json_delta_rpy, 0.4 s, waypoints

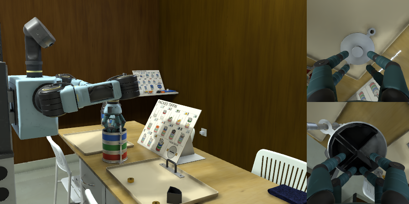R 409 9 163, -4 -5 -100, 68 -73 1, 52, tips 19 -34 131, 19 34 131, -19 11 131, -19 -11 131. L 530 257 84, 0 0 -100, 84 54 0, 40, tips 19 28 131, 19 -28 131, -19 -28 131, -19 28 131. Base. Camera -167 -1255 524, 54 83 -16, 84 -54 1

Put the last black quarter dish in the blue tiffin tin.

{"right": {"position": {"x": -0.5, "y": -34.4, "z": 72.4}, "rotation": {"roll": 0.0, "pitch": 0.4, "yaw": -10.6}, "grip": 0.47, "thumb": {"thumb_x": 0.0, "thumb_y": 0.4, "thumb_z": -0.8}, "index": {"index_x": 0.0, "index_y": -0.2, "index_z": 0.0}, "middle": {"middle_x": 0.0, "middle_y": 0.4, "middle_z": 0.1}, "ring": {"ring_x": 0.0, "ring_y": 0.1, "ring_z": -0.2}}, "left": {"position": {"x": -0.2, "y": -0.2, "z": 0.2}, "rotation": {"roll": 0.1, "pitch": 0.0, "yaw": 0.0}, "grip": 0.36, "thumb": {"thumb_x": 0.0, "thumb_y": 0.2, "thumb_z": 0.0}, "index": {"index_x": 0.0, "index_y": -0.5, "index_z": -0.1}, "middle": {"middle_x": 0.0, "middle_y": -0.4, "middle_z": -0.1}, "ring": {"ring_x": 0.0, "ring_y": 0.5, "ring_z": -0.1}}, "base": {"forward": -0.2, "left": 0.0, "turn_left": 0.0}}
